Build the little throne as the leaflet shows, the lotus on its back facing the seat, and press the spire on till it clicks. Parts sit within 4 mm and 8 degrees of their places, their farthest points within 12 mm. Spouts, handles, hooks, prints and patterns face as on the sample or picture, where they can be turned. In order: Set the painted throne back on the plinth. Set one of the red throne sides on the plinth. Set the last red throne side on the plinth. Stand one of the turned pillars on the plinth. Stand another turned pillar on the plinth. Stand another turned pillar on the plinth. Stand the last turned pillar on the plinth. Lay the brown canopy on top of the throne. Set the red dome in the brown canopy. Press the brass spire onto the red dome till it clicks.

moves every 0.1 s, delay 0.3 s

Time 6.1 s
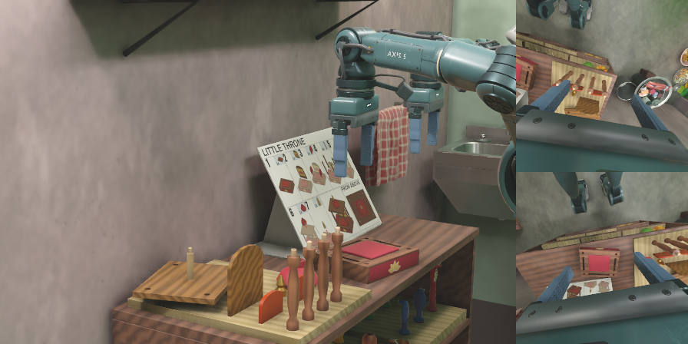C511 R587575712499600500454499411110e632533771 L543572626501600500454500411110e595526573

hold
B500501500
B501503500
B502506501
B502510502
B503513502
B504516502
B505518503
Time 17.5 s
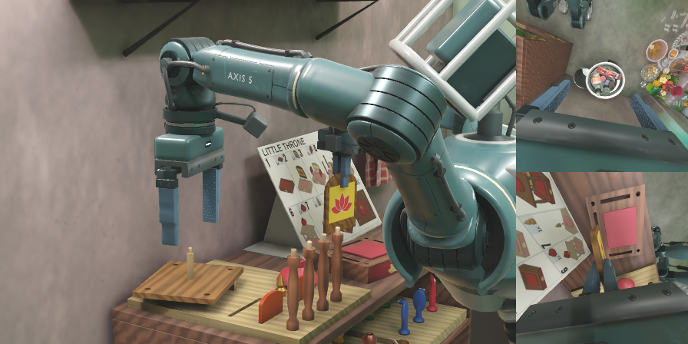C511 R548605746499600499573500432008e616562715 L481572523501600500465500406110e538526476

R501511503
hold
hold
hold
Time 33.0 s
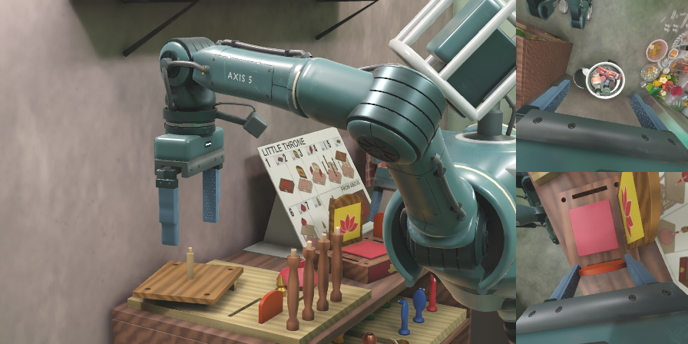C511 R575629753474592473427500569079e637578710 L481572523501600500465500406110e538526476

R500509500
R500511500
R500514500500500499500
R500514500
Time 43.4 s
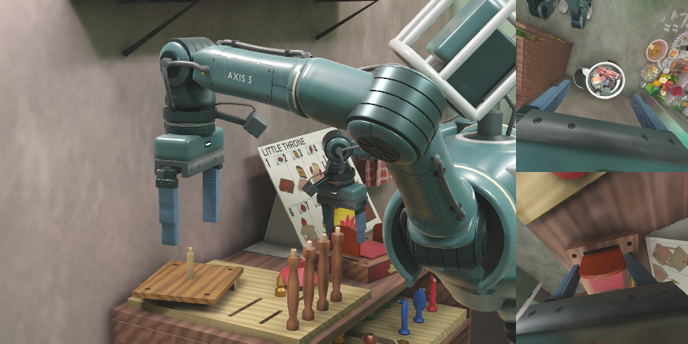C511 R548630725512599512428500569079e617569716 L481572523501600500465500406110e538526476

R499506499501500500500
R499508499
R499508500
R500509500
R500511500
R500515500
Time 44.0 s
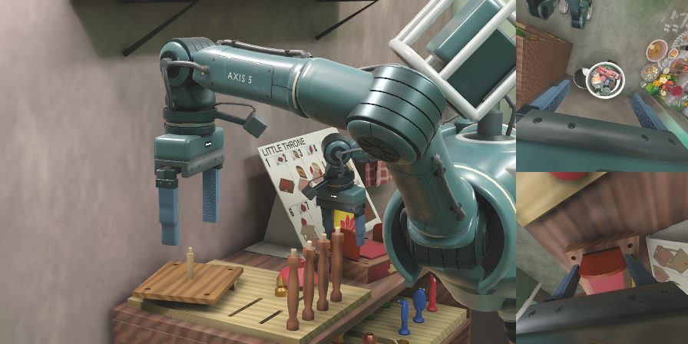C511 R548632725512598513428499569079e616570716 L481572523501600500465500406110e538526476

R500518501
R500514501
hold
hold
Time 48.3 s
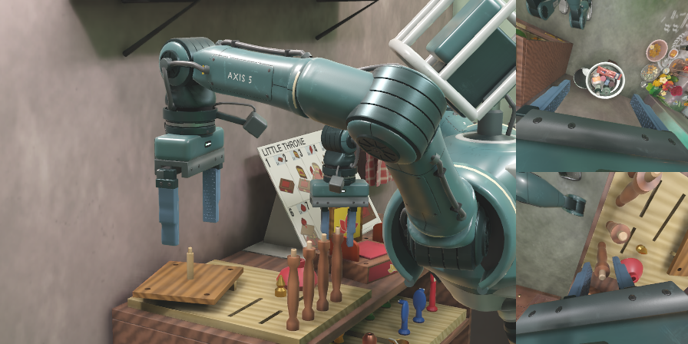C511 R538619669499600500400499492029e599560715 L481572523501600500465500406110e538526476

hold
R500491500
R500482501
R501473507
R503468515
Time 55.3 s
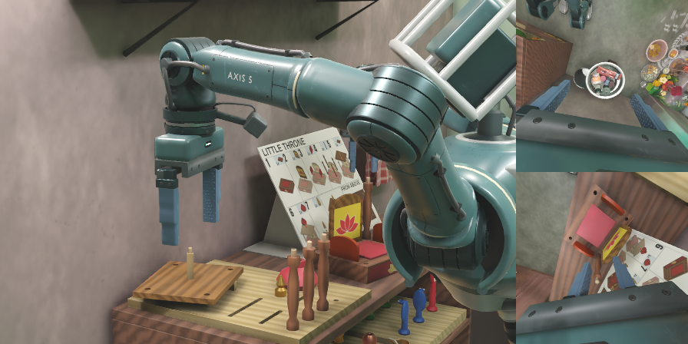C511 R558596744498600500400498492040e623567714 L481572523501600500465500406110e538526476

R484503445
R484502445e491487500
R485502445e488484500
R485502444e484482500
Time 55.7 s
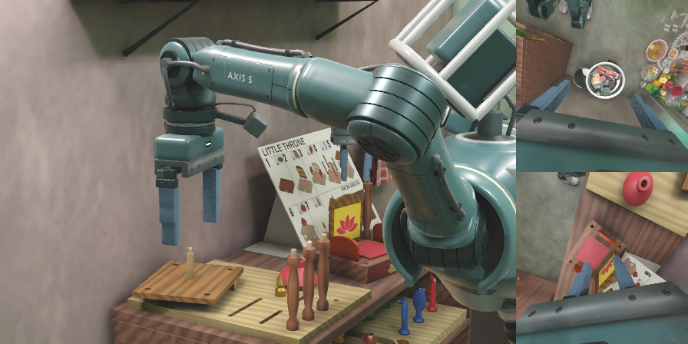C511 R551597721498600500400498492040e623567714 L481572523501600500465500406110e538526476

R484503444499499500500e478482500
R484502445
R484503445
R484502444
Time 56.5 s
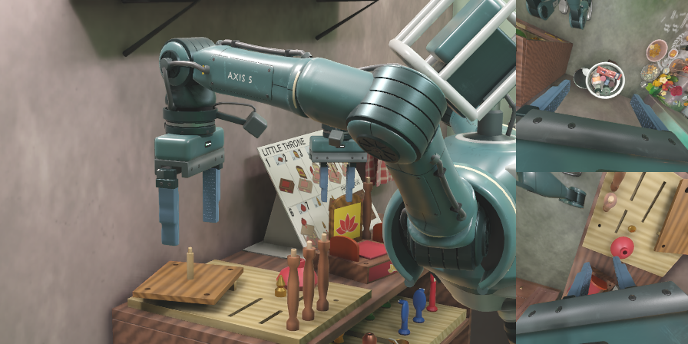C511 R537598676498600501400498491040e602550713 L481572523501600500465500406110e538526476

R491510468499500500500
R494514481
R497516490
R499511496
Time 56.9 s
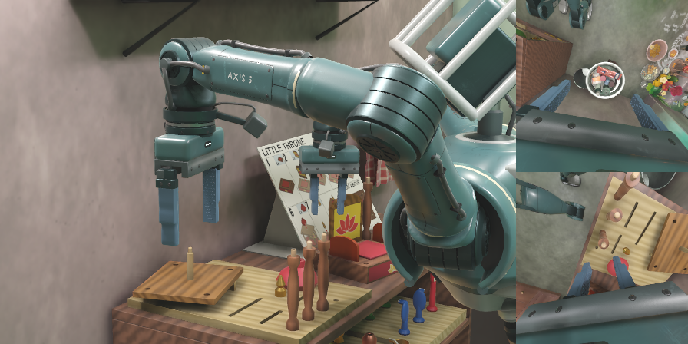C511 R532600659499600500400499491040e589542708 L481572523501600500465500406110e538526476

hold
hold
hold
hold
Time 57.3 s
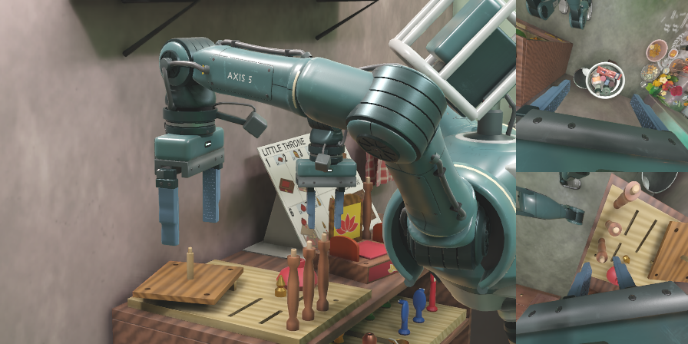C511 R531605656498600500400498491040e586543708 L481572523501600500465500406110e538526476

R500508500
R500517500500501499500
R500524500
R500526500
R500523500e495505500
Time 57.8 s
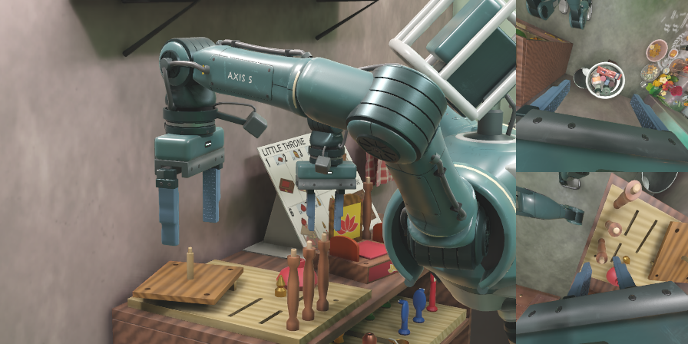C511 R531608656499600500400499492040e585544708 L481572523501600500465500406110e538526476

R500518500500500500460
R500511500
R500505500
hold
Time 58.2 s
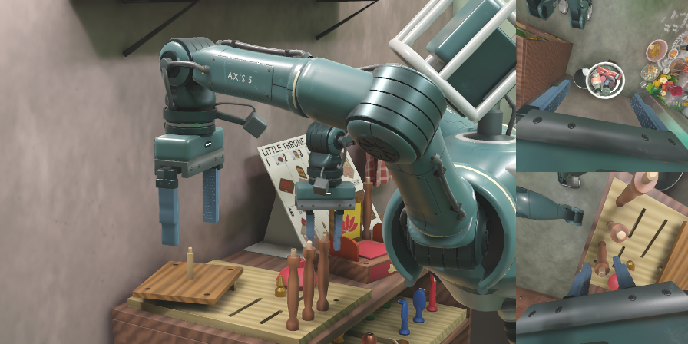C511 R531618656499600500400499492038e583547708 L481572523501600500465500406110e538526476

hold
hold
R500492500
R501483502
R504476509
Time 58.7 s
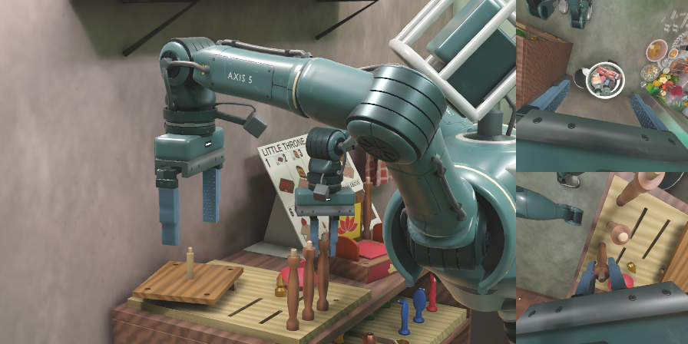C511 R531619656499600500400499492023e582547708 L481572523501600500465500406110e538526476

R510475517
R518481528
R523487537
R527493543e551522512
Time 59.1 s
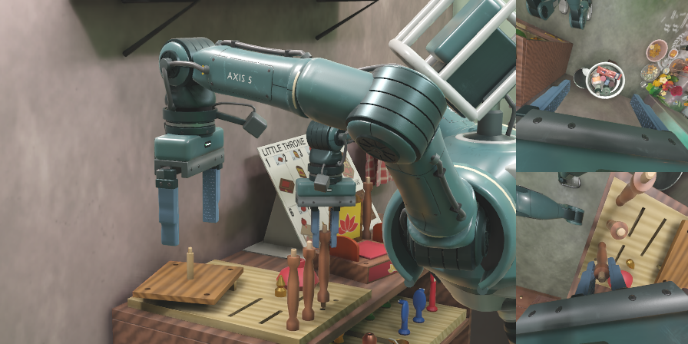C511 R532612659499600500400499492023e589546710 L481572523501600500465500406110e538526476

R528495546
R529496546
R529497547
R529497548501500500500
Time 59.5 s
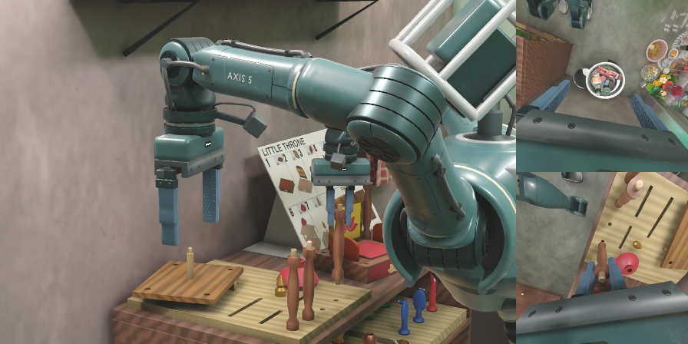C511 R542607674499600499400499492023e610556714 L481572523501600500465500406110e538526476

R529496549
R529496548
R529496549
R529496548
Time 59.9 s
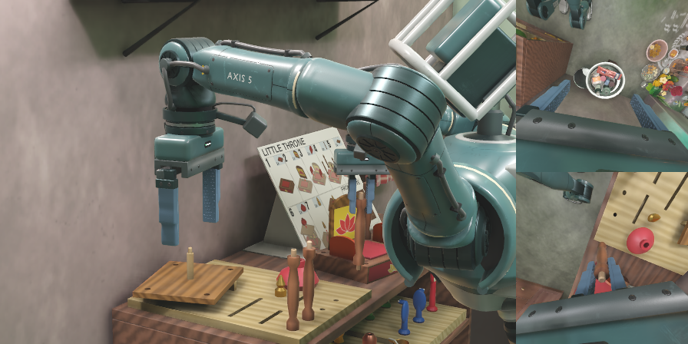C511 R555605694499600499400499492023e628571713 L481572523501600500465500406110e538526476

R528497546
R528497547e520504491
R529496547e518494492
R529497547e516491493
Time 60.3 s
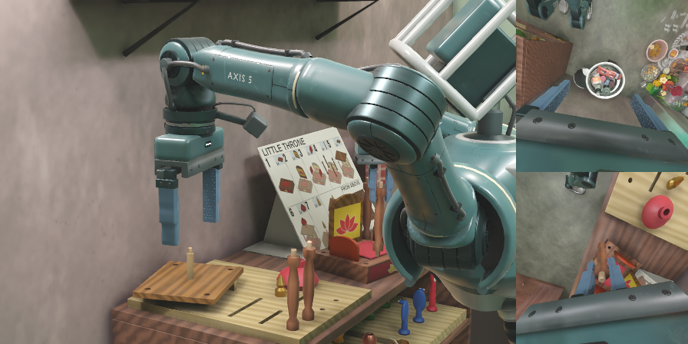C511 R568604713499600499400499492023e638582709 L481572523501600500465500406110e538526476

R526499543e511492495
R521502537e509490496
R516505530e507489497
R511510520e506492497
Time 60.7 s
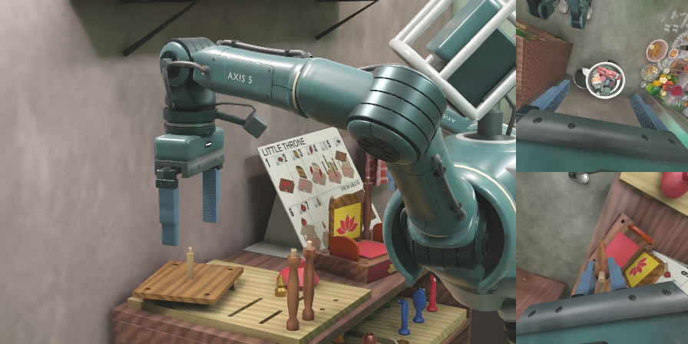C511 R581603732499600499400499492023e644579706 L481572523501600500465500406110e538526476

R506514511
R503510504500500500500
R501504501
hold
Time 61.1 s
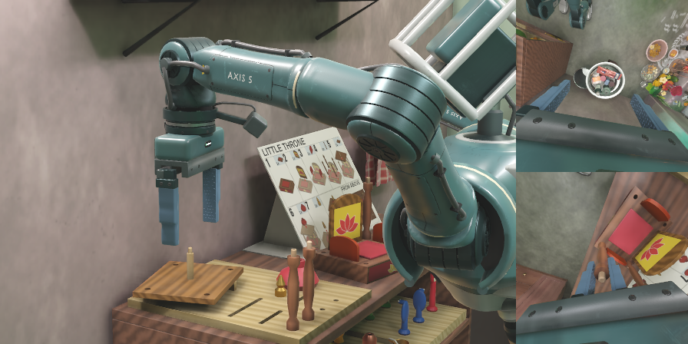C511 R587606743499600499400499492023e647576704 L481572523501600500465500406110e538526476

R499500500
hold
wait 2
R499503500
R498506500
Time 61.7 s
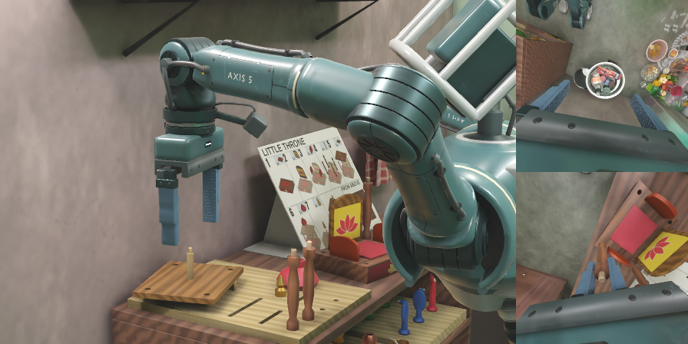C511 R587608743499600499400499492023e647576704 L481572523501600500465500406110e538526476

R499508500
R499508500
R500509500
R500511500
R500513500
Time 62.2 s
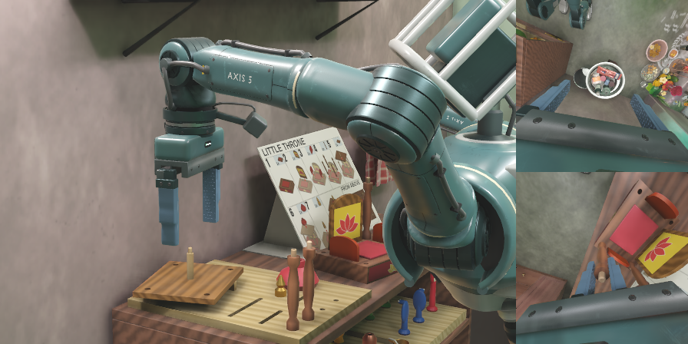C511 R587610743499600499400499492023e648576704 L481572523501600500465500406110e538526476

R500514501
R500511501
hold
hold
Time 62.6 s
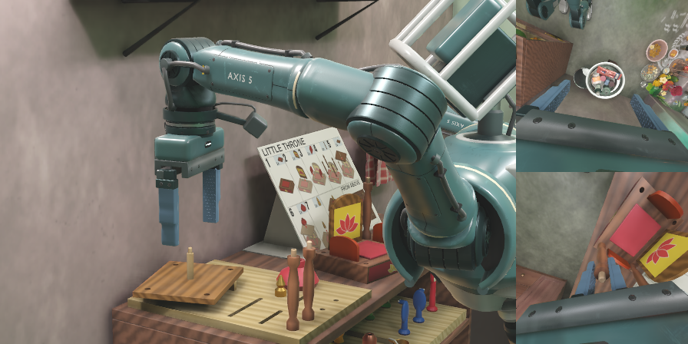C511 R587613743499600500400499492023e648576703 L481572523501600500465500406110e538526476

R501504501
R502501501499500499517
R502500501
R501499501
hold
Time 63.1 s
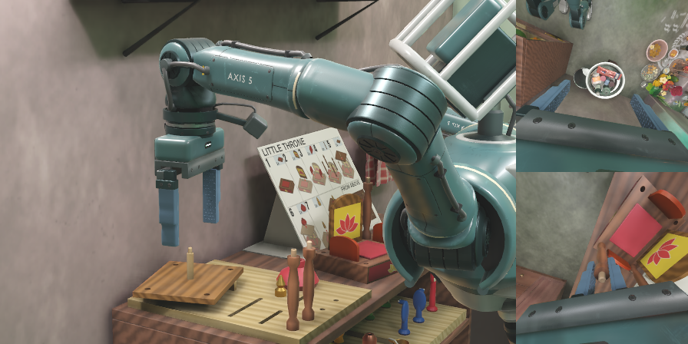C511 R587614744499600500400499492023e648576704 L481572523501600500465500406110e538526476

hold
hold
R500492500
R499482500
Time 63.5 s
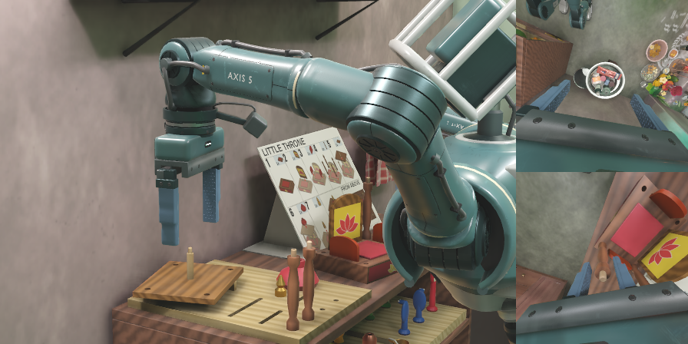C511 R587614744500600499400500492040e648576704 L481572523501600500465500406110e538526476

R498469498
R496462493501500500500e492492505 Le500500500
R488468479e494488504 Le500500500
R478481464e494487502
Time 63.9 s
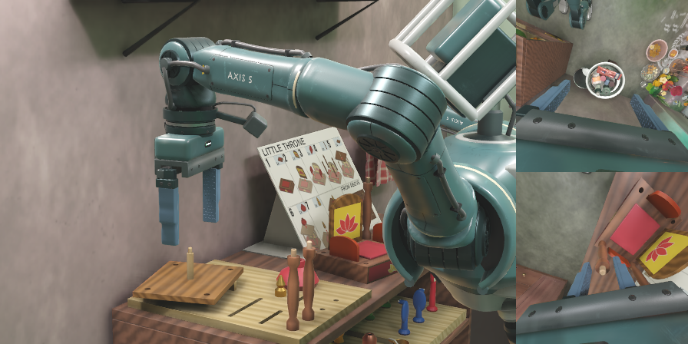C511 R587607744500600499400500492040e647575705 L481572523501600500465500406110e538526476

R473492456e493490503
R471498453
R472501452
R472501453
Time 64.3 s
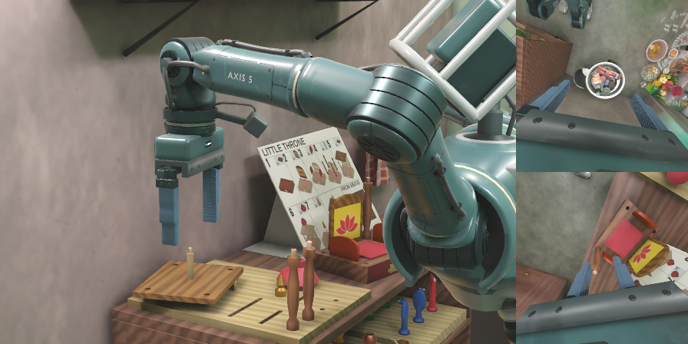C511 R579597731500600500400500492040e644571706 L481572523501600500465500406110e538526476

R472501453
R471502453
R471502453
R472502454
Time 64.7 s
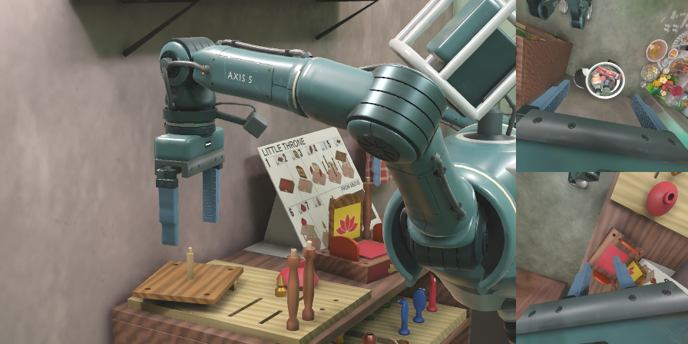C511 R567597711500600500400500492040e636571710 L481572523501600500465500406110e538526476

R473501454
R472501453e453500507 Le500500500
R471501454
R471501454
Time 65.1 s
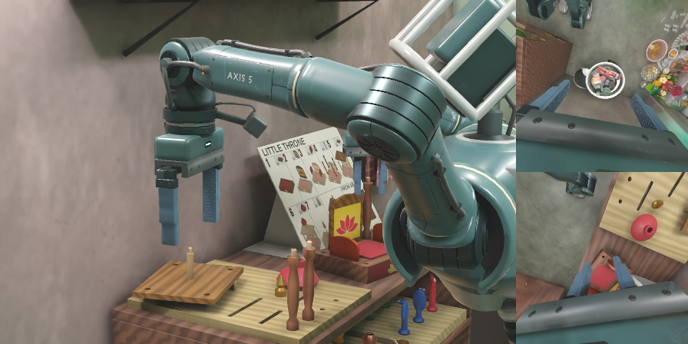C511 R554598692500600500400500492040e619572715 L481572523501600500465500406110e538526476

R472502454e446494496
R472501453e449483492
R472501453500501501500e451482489
R472501455e450486484
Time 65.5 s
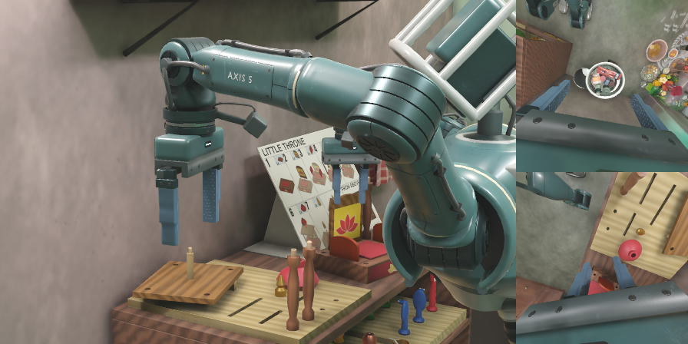C511 R542598673500600500400500492040e597571716 L481572523501600500465500406110e538526476

R474503458e455489483
R477504463e463486482
R482506470e472488484
R486509477
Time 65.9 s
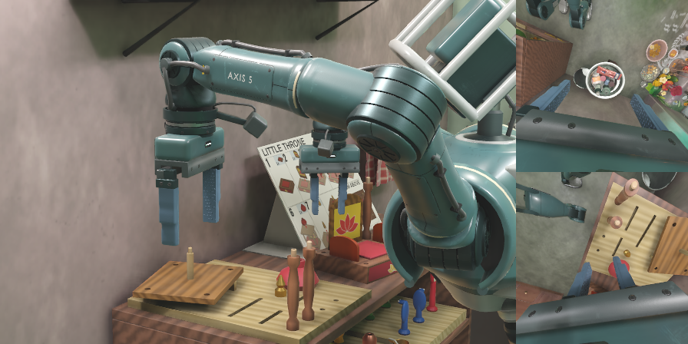C511 R530599654500600501400500492040e576564710 L481572523501600500465500406110e538526476

R491513485
R495515492
R498511497
hold
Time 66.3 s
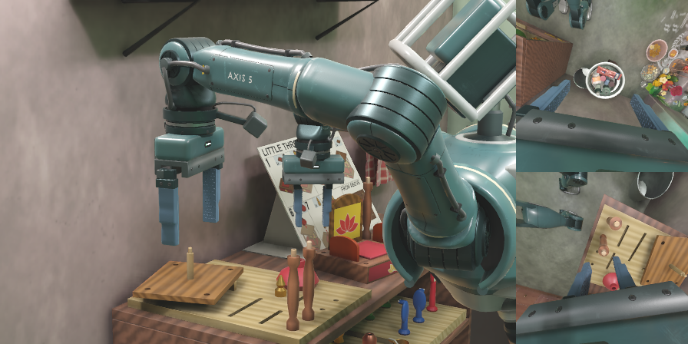C511 R524602644500600501400500493040e565562704 L481572523501600500465500406110e538526476

hold
hold
hold
R500507501
R501516501499499500500
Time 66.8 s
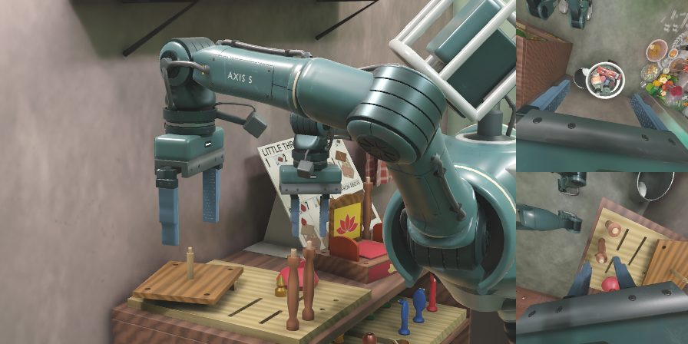C511 R523605643500600500400500493040e565563704 L481572523501600500465500406110e538526476

R501523501
R500525500
R500523500
R500518500500500500460
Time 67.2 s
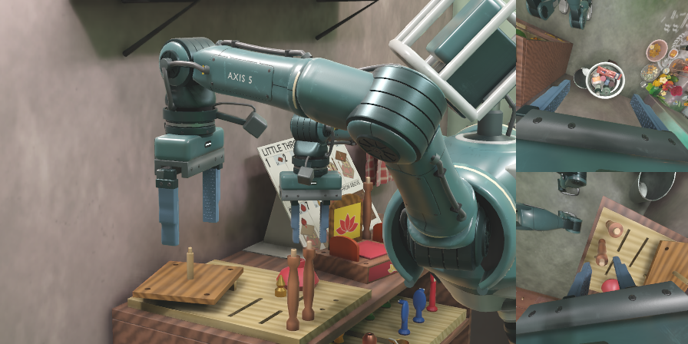C511 R523611643500600500400500492040e565566705 L481572523501600500465500406110e538526476

R500510500
R500505500
hold
hold
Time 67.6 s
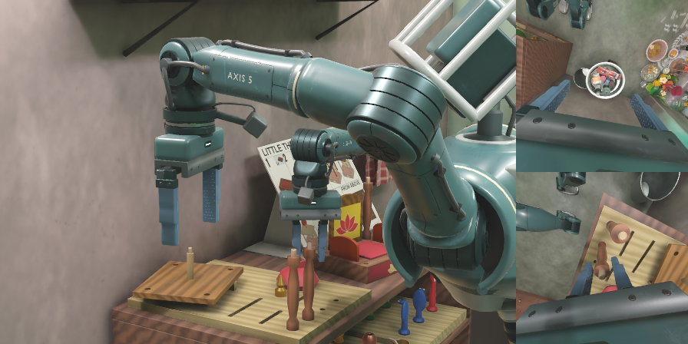C511 R523619643500600500400500492025e565570705 L481572523501600500465500406110e538526476

hold
R500493500
R500484501
R500474506
R501470514
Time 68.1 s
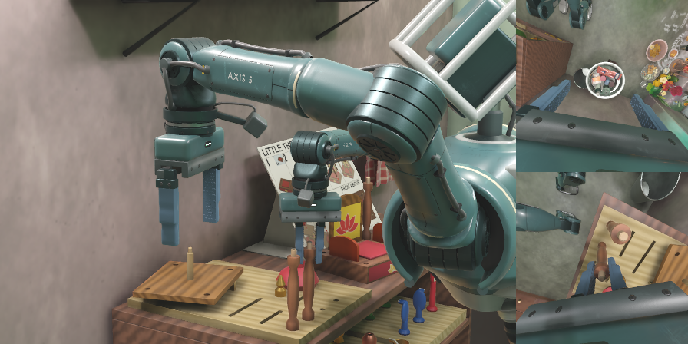C511 R523618643500600500400500492023e565570705 L481572523501600500465500406110e538526476

R503473525
R504480534
R505486544e535496516
R506490550
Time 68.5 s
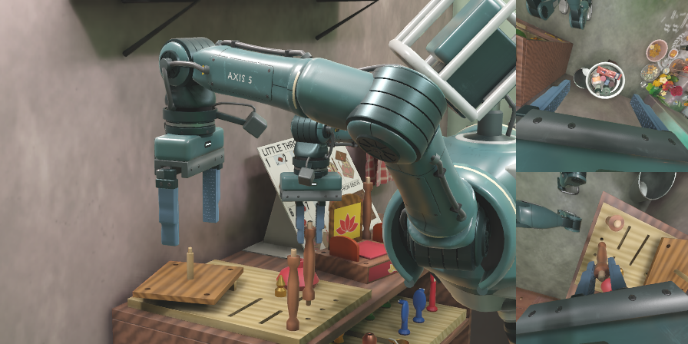C511 R524607649499600499400499492023e570566708 L481572523501600500465500406110e538526476

R507493554
R506496553
R506496553
R506496554
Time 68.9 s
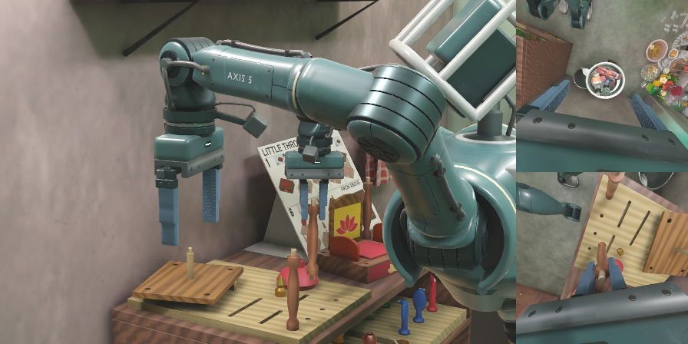C511 R527602669499600499400499491023e586566714 L481572523501600500465500406110e538526476

R507496555
R506495554
R506495555
R506496553
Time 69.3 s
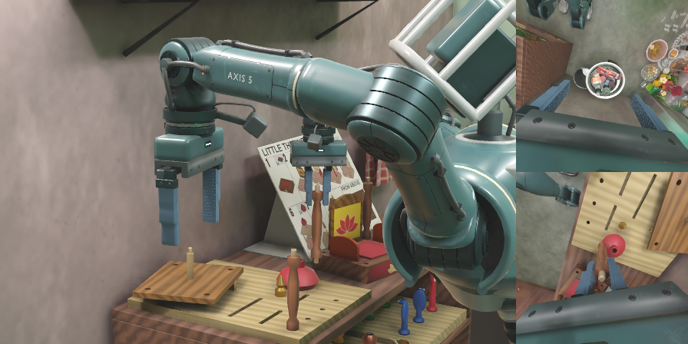C511 R530600692500600499400499492023e598568716 L481572523501600500465500406110e538526476

R506496554e512497500
R506496553
R505497548
R505501541
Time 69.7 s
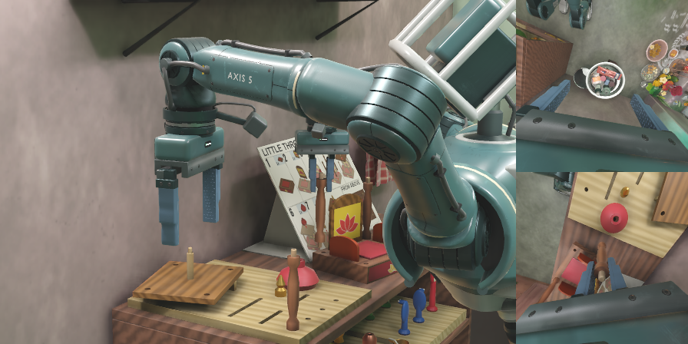C511 R533599715500600499400500492023e605568716 L481572523501600500465500406110e538526476

R503509531
R502517522
R501521511
R500519504500501500500
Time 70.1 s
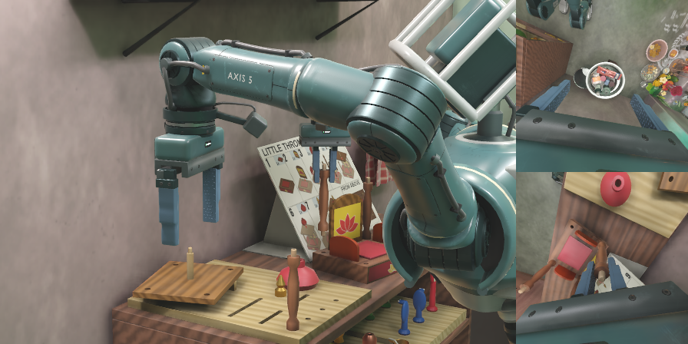C511 R536599732500600499400499492023e606568716 L481572523501600500465500406110e538526476

R500511500
hold
hold
hold
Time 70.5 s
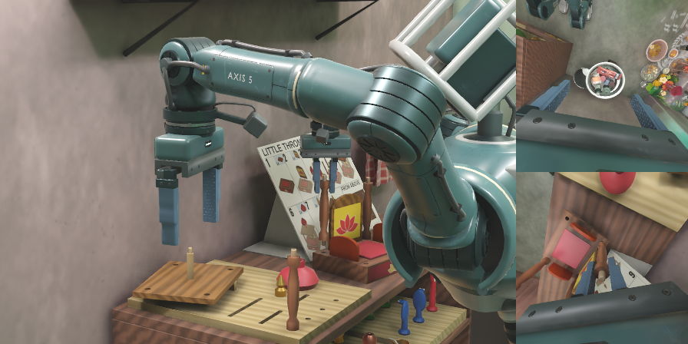C511 R536607735500600499400500492023e607570716 L481572523501600500465500406110e538526476

hold
R500503499
R500506499500500501500
R500508499
R500509500
R500510500
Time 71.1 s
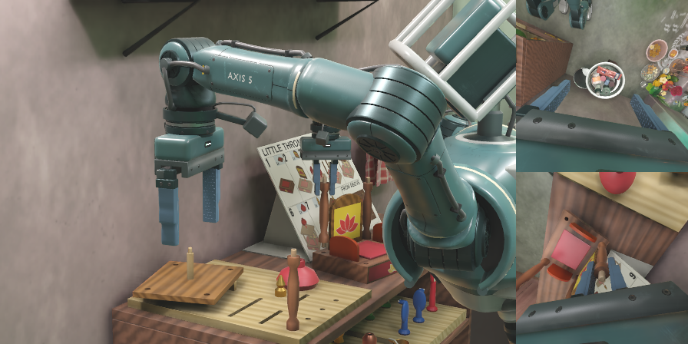C511 R536608735500600499400499492023e608571716 L481572523501600500465500406110e538526476

R500511500
R499512500
R499514500
hold
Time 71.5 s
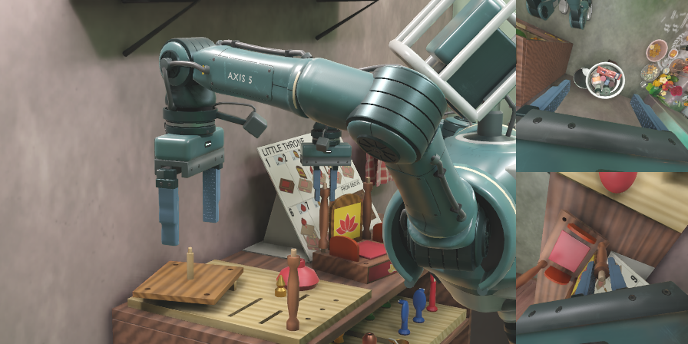C511 R536611735499600499400499492023e608571716 L481572523501600500465500406110e538526476

R500507500
hold
R500507500
hold
